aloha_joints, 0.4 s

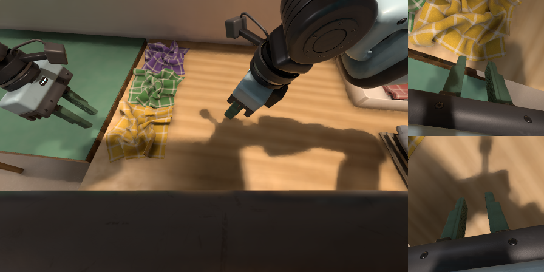R joints 127 36 -83 126 90 -82 35, 423 -69 939, 17 25 -95, 83 -56 0, 27. L joints 120 72 -79 124 104 -85 -37, 416 279 914, 0 -27 -96, -100 0 0, 29. Torso joints 339. Base. Head 0 62. Camera 201 0 1220, 47 0 -88, 0 -100 0
[2.088, 1.252, -1.383, 2.167, 1.815, -1.486, -0.645, 0.26, 2.216, 0.636, -1.440, 2.200, 1.563, -1.426, 0.607, 0.25, 0.339, 0.000, 0.000, 0.000, 0.000, 1.080]

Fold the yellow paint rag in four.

[2.052, 1.272, -1.400, 2.206, 1.788, -1.474, -0.730, 0.26, 2.193, 0.425, -1.481, 2.134, 1.514, -1.381, 0.596, 0.25, 0.339, 0.000, 0.000, 0.000, -0.001, 1.080]
